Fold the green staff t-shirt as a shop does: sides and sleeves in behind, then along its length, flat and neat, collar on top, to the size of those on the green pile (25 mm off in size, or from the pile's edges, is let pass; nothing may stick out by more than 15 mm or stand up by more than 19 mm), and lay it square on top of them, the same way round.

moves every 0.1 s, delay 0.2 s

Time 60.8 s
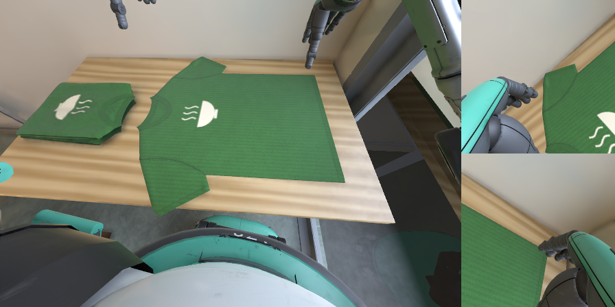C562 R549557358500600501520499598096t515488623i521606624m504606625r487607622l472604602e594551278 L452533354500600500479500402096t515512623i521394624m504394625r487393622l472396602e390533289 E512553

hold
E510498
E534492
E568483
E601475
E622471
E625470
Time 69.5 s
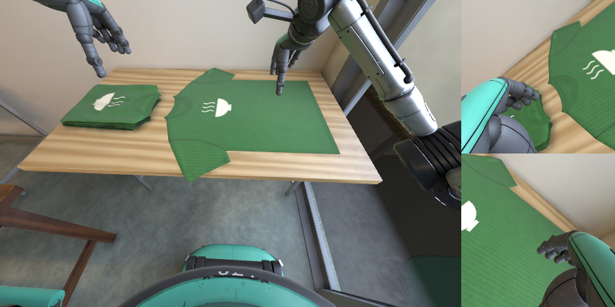C554 R536560360500600501505499600084t515497624i521596626m504597625r488597622l472598606e592555285 L438539341500600500495500400085t515503624i521404625m504403625r488403622l472402606e383537269 E503546

R530508492t500513500i500490500m500488500r500488500l500491502 L521521490500498500500t500487500i500511500m500512500r500512500l500510502
R531510492t500513500i500489500m500488500r500488500l500488501 L522523490500498500500t500487500i500512500m500512500r500512500l500512501
R532511491t500504500i500499500m500499500r500495500l500491500 L522525490500497500500t500496500i500501500m500501500r500505500l500508500
R532513491t501517497i500492499m500496499r500495500l500493500 L522526490500497500500t501483497i500508499m500504499r500505500l500507500
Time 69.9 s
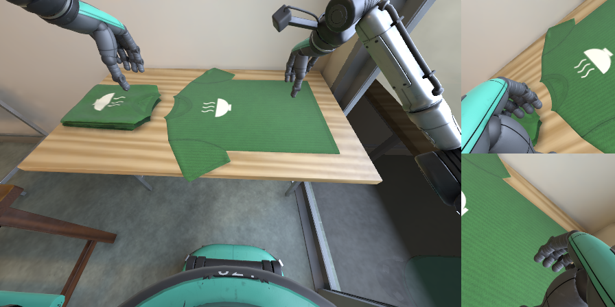C554 R547563357500600501505499600054t515512624i521582626m504582625r488582622l472587609e600557278 L447548338500600500498500400054t515487624i521419626m504418625r488418622l473413610e384540270 E503546

R532515491t500501500i500496500m500496500r500497500l500499500 L522528489500497500500t500499500i500503500m500504500r500503500l500501500
R531516491t500501500m500495500l500497500 L522528489500497500500t500499500i500504500m500505500l500503500
R530518491t500500501i500498500m500499500e521498474 L521530490500496500500t500500501i500502500m500501500r500502500
R529519490499500500500t500498500i500500499m500498500r500499500 L521530490500496500500t500502500i500501500m500501500
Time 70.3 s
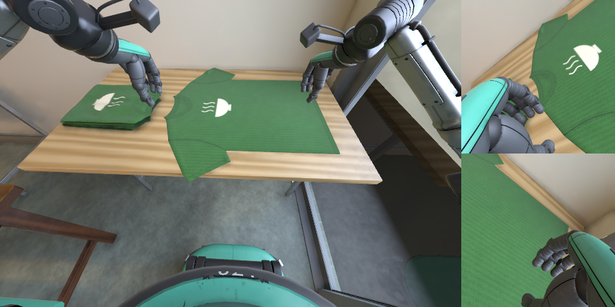C554 R560569354500600501505499600037t515523624i521574625m504576625r488576622l472579609e609559268 L455559333500600500502500400037t516477624i521426625m504424625r488424622l473421609e386544272 E503546

R528520490t500499500i500501500l500499500 L520531490500496500500i500499500m500501500l500501500
R526520490i500501500 L519531491500496500500i500499500e511511508
R525521491 L518531492500496500500
R523521491 L517531492500496500500
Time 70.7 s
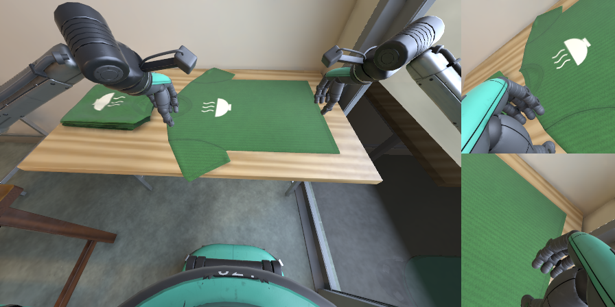C554 R572577350500600500505500600039t515520624i521574625m504574625r488575622l472577609e617557257 L464571329500600500508500400039t515480624i521426625m504425625r488425622l473423609e389549275 E503546

R521521491 L516531492500496500500
R518521491 L514530493500495500500
R517523492 L512530493500495500500
R515525492 L511529494500496500500
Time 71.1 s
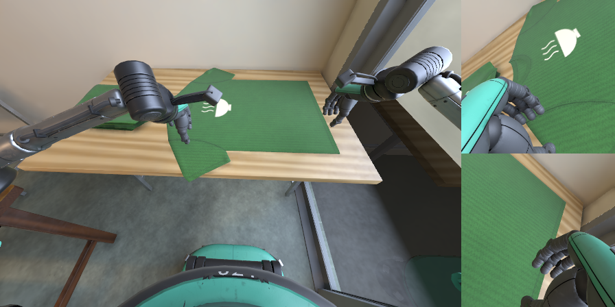C554 R581585346500600500505500600039t515520624i521574625m504574625r488575622l472577609e621555248 L471584326500600500514500401040t515481624i521426625m504426625r488425622l473423609e394556278 E503546

R514525493 L510528494500496500500
R512524493 L509526495500495500500
R510524494 L508524496500495500500
R508522494 L507522496500496500500e508508502
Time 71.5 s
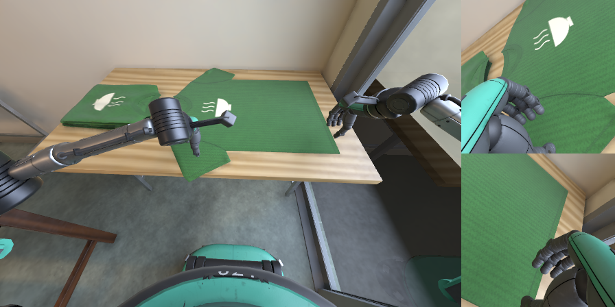C554 R587596343500600500505500600039t515520624i521574625m504574625r488575622l472577609e624554241 L475596324500600500520500402040t515481624i521426625m504426625r488425622l473423609e398562278 E503546

R507520495 L506519497500497500500
R505516496 L504516498500497500500
R503510498 L502510498
hold
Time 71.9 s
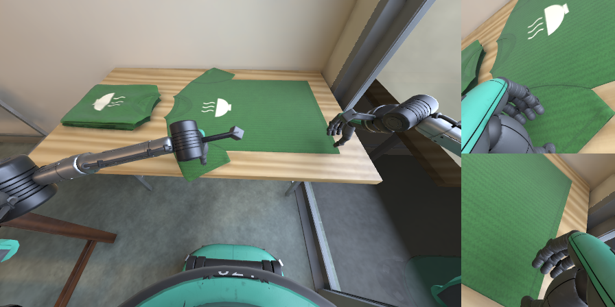C554 R591604341500600500505500600039t515520624i521574625m504574625r488575622l472577609e624553238 L478604322500600500526500403040t515481624i521426625m504426625r488425622l473423609e401566279 E503546

hold
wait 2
R500501500 L500501500
R500502500 L500502500
R500504500 L500504500
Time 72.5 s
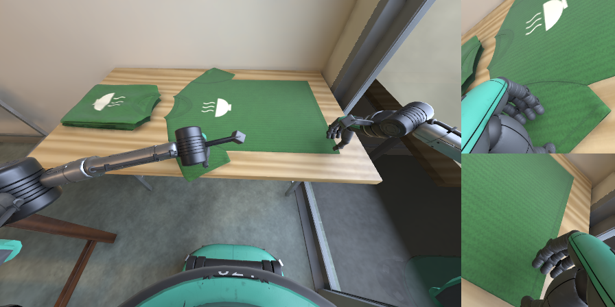C554 R591606341500600500505500600039t515520624i521574625m504574625r488575622l472577609e624553238 L478606322500600500527500404040t515481624i521426625m504426625r488425622l473423609e401566279 E503546

R500505500 L499505500
R500506501 L499506501
R500506501 L499506501
R500505501 L499506501
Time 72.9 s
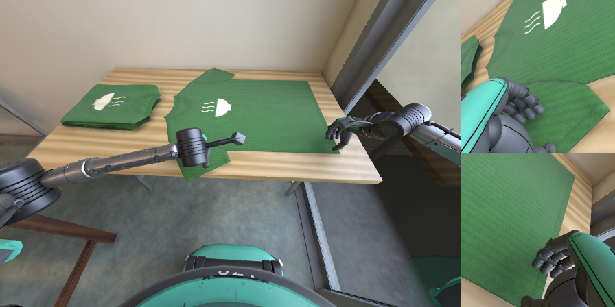C554 R591608341500600500505500600039t515520624i521574625m504574625r488575622l472577609e624554238 L478608322500600500527500404040t515481624i521426625m504426625r488425622l473423609e401567278 E503546

R500505501 L499506500
R500505501 L499505500
R500505500 L499505500
R500505500 L499504500
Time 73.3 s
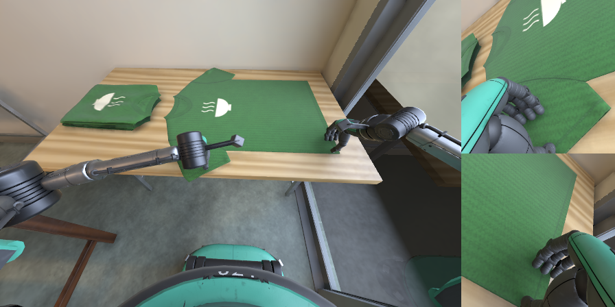C554 R591610342500600500505500600039t515520624i521574625m504574625r488575622l472577609e624555239 L478611322500600500527500404040t515481624i521426625m504426625r488425622l473423609e401567277 E503546

R500505500m500501500 L500504500
hold
Rm500502501
Ri500501501 Lt500500501
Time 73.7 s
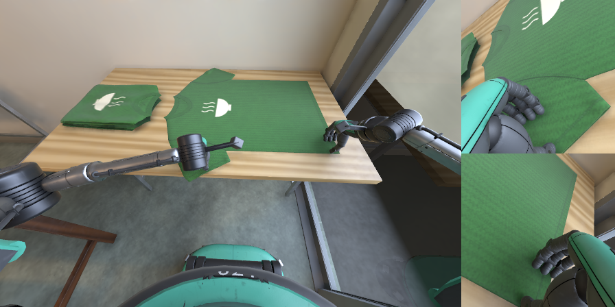C554 R591611342500600501505499600038t515520624i521573625m504573625r488575622l472577609e624556239 L478612323500600500527500404040t515481624i521426625m504426625r488425622l473423609e401568277 E503546

hold
Rt500502501i500499501m500499501r500497500l500497500 Lt500498500i500502500m500502500r500503500l500502500
R501504500t500504500i500495500m500496500r500495500l500495500 Lt500495500i500504500m500504500r500505500l500504500
R501503500t500505500i500494500m500495500r500495500l500495500 Lr500505500l500504500
Rt500506500i500494500m500495500r500495500l500495500 Lt500495500i500504500m500504500r500505500l500504500
Ri500494500m500495500r500495500l500495500 Lt500495500i500504500m500504500r500505500l500505500
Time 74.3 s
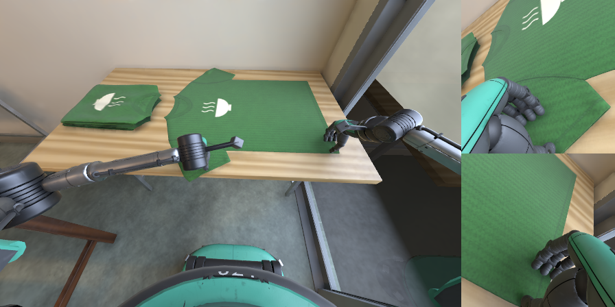C554 R592611342500600501505499600033t515522624i521570626m504570625r488570622l472572609e624556239 L478611323500600500527500404035t515479625i521429625m504429625r488430622l473427609e401568277 E503546

Rt500504500i500494500m500495500r500495500l500495500 Lt500495500i500504500m500504500r500505500l500505500
Rt500505500i500493500m500495500r500495500l500495500 Lt500495500i500505500m500504500r500505500l500505500
Rt500505500i500493500m500495500r500495500l500495500 Lt500494500i500505500m500504500r500505500l500505500
Rt500505500i500493499m500495500r500495500l500495500 Lt500494500i500505500m500504500r500505500l500505500
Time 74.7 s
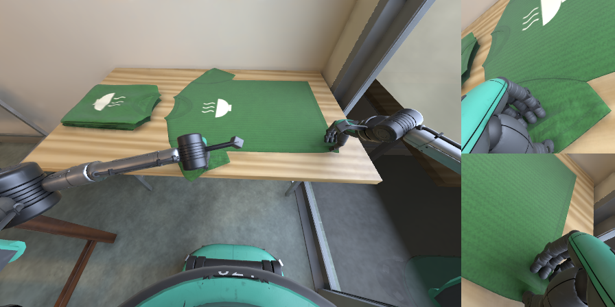C554 R592611342500600501505499600022t515528625i521565626m504564625r488564622l472566609e624556239 L478611323500600500527500404027t515475625i521433625m504433625r488436622l473432609e401568277 E503546

Rt500505500i500492499m500495500r500495500l500495500 Lt501494500i500505500m500504500r500505500l500505500
Rt500505500i500493499m500495500r500494500l501495500 Lt501494500i500505500m500505500r500505500l500505500
Rt500506500i500494500m500495500r500494500l501495500 Lt501494500i500505500m500505500r500505500l500506500
Rt500506500i500494500m500495500r500494500l500495500 Lt500494500i500506500m500505500r500505500l500506500
